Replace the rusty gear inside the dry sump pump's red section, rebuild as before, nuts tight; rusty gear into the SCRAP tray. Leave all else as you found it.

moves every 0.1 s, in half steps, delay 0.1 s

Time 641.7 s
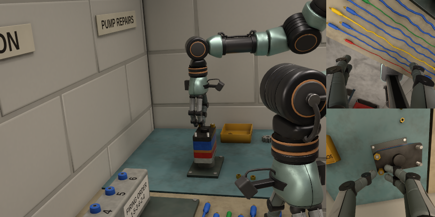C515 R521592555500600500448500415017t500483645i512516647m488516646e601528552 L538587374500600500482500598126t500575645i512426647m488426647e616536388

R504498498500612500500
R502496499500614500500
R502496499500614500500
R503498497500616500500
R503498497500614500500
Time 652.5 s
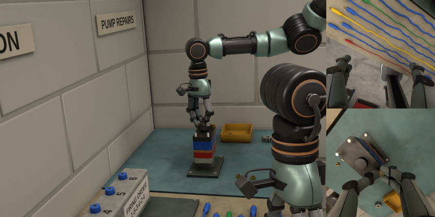C515 R522593554500600500433500574001t500489645i512507646m488506645e601528551 L538587374500600500482500598126t500575645i512426647m488426647e616536388

R502496499500388500500
R502496499498386501500
R502496499498386501500
R502496499500386500500
R502496499500388500500
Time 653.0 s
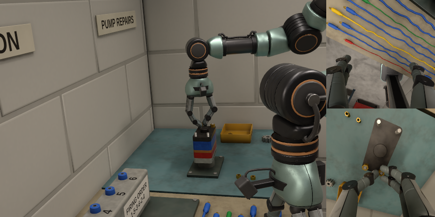C515 R522593555500600500403500476001t500489645i512507646m488506646e601528552 L538587374500600500482500598126t500575645i512426647m488426647e616536388

R501496497500386500500
R501496497500386500500
R501496497500384500500
R501496497500386500500
R503496497500386500500
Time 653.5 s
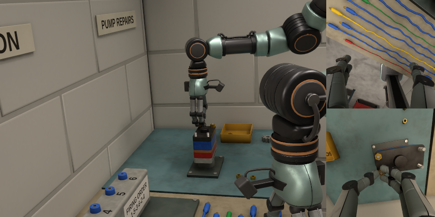C515 R521593555500600500472500404000t500489645i512507646m488506646e601528551 L538587374500600500482500598126t500575645i512426647m488426647e616536388

R503496497500388500500
R503496497500384500500
R503496497500386500500
R504496498500388500500
R504496498500398500500
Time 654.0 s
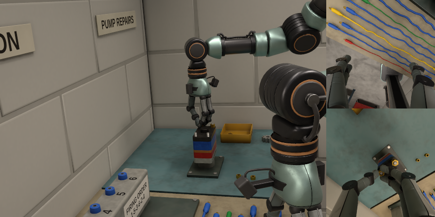C515 R521593555500600500570500429000t500489645i512507646m488505646e601528551 L538587374500600500482500598126t500575645i512426647m488426647e616536388

R504496498500414500500
R504496498500448500500
hold
hold
hold
